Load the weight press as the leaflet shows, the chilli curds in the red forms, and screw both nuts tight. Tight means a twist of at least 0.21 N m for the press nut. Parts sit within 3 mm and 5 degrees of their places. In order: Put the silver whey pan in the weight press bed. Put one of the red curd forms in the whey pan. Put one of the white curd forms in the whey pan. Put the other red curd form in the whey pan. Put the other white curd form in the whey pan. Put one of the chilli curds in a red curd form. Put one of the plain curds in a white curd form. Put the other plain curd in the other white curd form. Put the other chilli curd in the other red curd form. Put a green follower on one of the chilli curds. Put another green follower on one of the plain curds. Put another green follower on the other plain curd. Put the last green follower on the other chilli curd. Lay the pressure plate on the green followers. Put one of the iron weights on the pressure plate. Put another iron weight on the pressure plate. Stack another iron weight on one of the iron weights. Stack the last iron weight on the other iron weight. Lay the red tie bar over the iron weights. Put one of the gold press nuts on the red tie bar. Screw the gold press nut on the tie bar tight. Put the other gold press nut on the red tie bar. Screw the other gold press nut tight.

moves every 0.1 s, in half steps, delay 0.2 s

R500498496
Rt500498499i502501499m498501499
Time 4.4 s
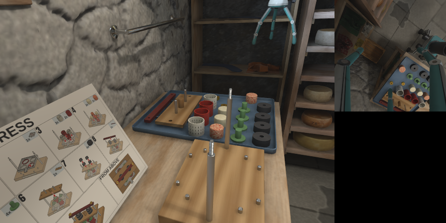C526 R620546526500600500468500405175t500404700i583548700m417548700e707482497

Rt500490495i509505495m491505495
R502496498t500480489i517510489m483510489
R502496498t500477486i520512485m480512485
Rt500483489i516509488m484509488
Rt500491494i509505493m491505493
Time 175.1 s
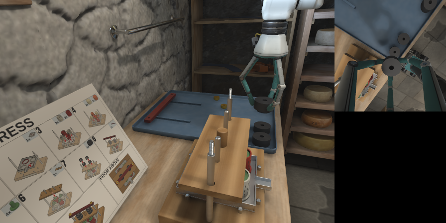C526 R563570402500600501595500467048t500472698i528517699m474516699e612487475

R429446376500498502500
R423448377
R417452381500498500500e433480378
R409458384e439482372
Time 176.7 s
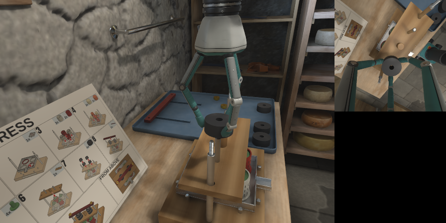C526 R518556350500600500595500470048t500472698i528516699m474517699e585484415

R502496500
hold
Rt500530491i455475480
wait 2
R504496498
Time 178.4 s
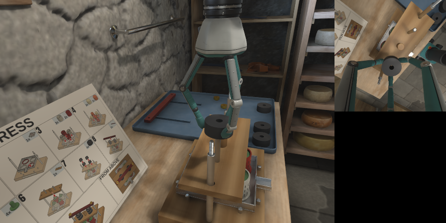C526 R519557351500600500595500470048t500472698i528517699m474517699e585485415

R502540498e498522498
R502554500e496528496
R502562500e496532496
R502566498e496536494
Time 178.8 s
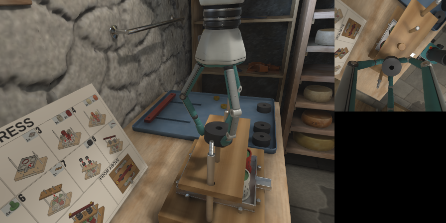C526 R519563350500600500595500470048t500472698i528517699m474517699e585488415

R502558498e498534496
R502544498t501529492i455475479m544479481e498528496
R502524498e500518498
Re500512498
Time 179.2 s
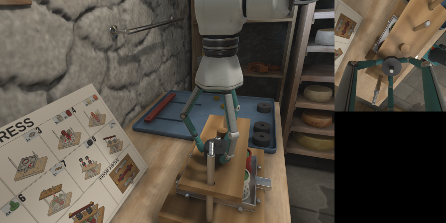C526 R518573350500600500595500470048t500472698i528517699m474517699e585493415

hold
hold
hold
R502498500t501522494i465481486m533483488
R502496500t500508498i487493497m512494497
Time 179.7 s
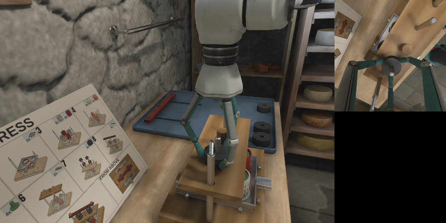C526 R518575350500600500595500470048t500472698i528517699m474517699e585494415

Rt500499500i501500500m500501500
R502490498t500499500i501500500m499501500
R502476498t500499500i501501500m499501500
R508458500t500498500i501501500m499501500
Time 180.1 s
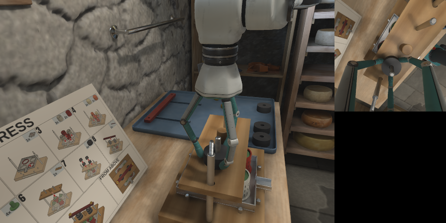C526 R518575351500600500595500470053t500470699i530518700m472518699e585494415

R533444516t500493500i504502500m495502500e504464536
R562438534500502500500t500495500i502501500m497501500e514454577
R593438552t500493500i504502500m495502500
R610444565t500496501i502501500
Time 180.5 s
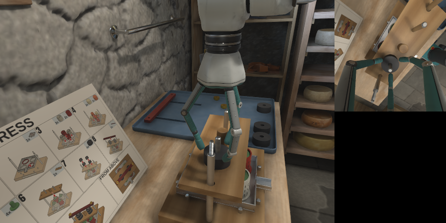C526 R522568352500600500595500470061t500464699i533519700m469519699e585489420

R618458577500502498500
R615472589
R608488601500504498500t500499500e554488629
R600502608e563494628
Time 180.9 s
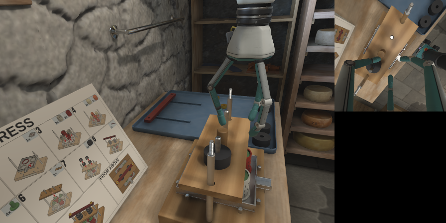C526 R539561364499600500595501469067t500460700i535520700m466521699e591484441

R591514614500504498500e569498622
R585524617m499500501
R579532621502504498500
R575534623
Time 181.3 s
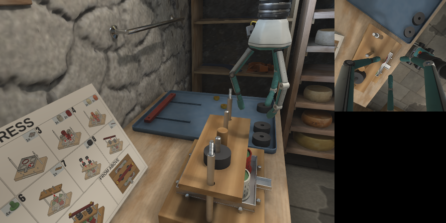C526 R554562382499600500594501467068t500459700i535520700m466521699e602483461

R571538622500504498500
R567540622e602522600
R565544624500504498500
R563546624
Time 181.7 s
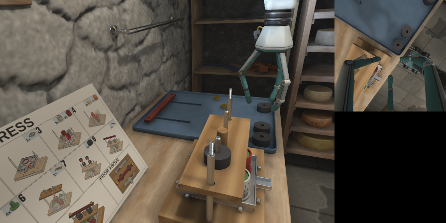C526 R565568402499600500594500465068t500459700i535520700m465521700e616487479

R563546624502504500500
R561548624
R559548624502504500500
R559550624e623524553
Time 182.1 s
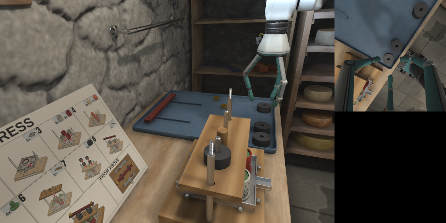C526 R575576423499600500593500463068t500459700i535520700m465521700e635492492

R559550626
R559550626502502500500
R559550624500504500500
R559550624
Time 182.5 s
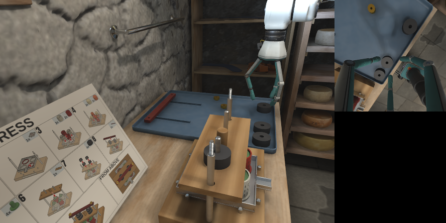C526 R584584443500600500593500462068t500459700i535520700m465521700e654495500

R557550622
R555550615502502500500
R546544597
R536538572
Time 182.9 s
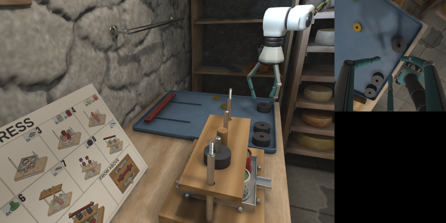C526 R593592463500600499592500461068t500459700i535520700m465521700e673499504

R521526543
R509516519
hold
hold
